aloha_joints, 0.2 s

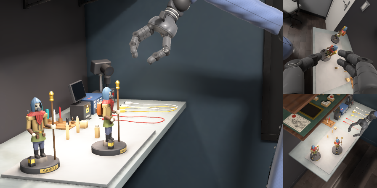R joints 118 62 -86 107 -66 36 141, 736 -239 354, 21 67 -71, 92 9 37, 47, tips 0 -36 176, 15 34 178, -15 34 178. Torso joints 499. Base. Camera -165 1153 548, 54 -82 -20, -84 -55 -2
[2.058, 1.079, -1.503, 1.860, -1.158, 0.629, 2.457, 0.31, 0.000, -0.036, 0.176, 0.015, 0.034, 0.178, -0.015, 0.034, 0.178, 0.499, 0.000, 0.000, 0.000]

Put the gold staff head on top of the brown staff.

[2.089, 1.098, -1.491, 1.868, -1.199, 0.665, 2.452, 0.31, 0.000, -0.036, 0.176, 0.015, 0.034, 0.178, -0.015, 0.034, 0.178, 0.499, 0.000, 0.000, 0.000]
